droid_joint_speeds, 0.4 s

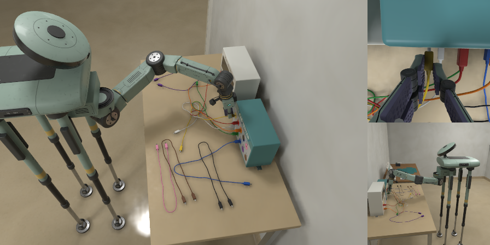R joints -43 106 87 85 -96 -85 -43, 847 -5 122, 24 0 -97, 1 -100 0, 12. Torso joints 602. Base. Camera 477 -896 1175, 9 63 -77, 99 -14 0

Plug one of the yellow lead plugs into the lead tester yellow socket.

[0.10, 0.00, 0.06, -0.19, -0.02, 0.02, 0.10, 1.00, 0.000, -0.001, 0.000, 0.000]
